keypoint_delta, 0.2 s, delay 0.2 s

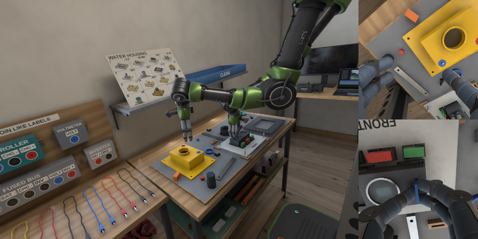R 264 499 923, -5 100 -4, -76 -7 -65, 0, tips 0 -10 145, 12 6 147, -12 6 146. L -15 347 726, 0 100 0, -2 0 100, 68, tips 0 43 146, 12 -42 147, -12 -42 147. Base. Camera 586, -5 35 94, 99 16 0

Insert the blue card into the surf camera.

R500504500t500511495i500488494m500489495 L500500500500500504500500495t500500500i500500500m500500500 B500500500
